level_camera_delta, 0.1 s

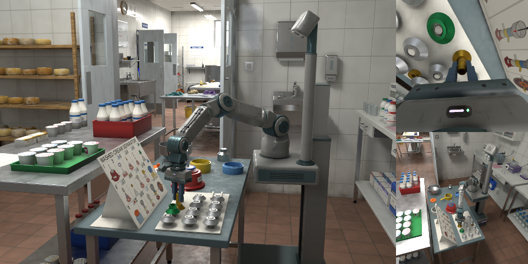R -82 555 1527, 0 100 0, -80 0 60, 20. Base. Camera 609, 0 18 98, 100 0 0

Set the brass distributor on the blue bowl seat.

R498480502500500500490 B500500500
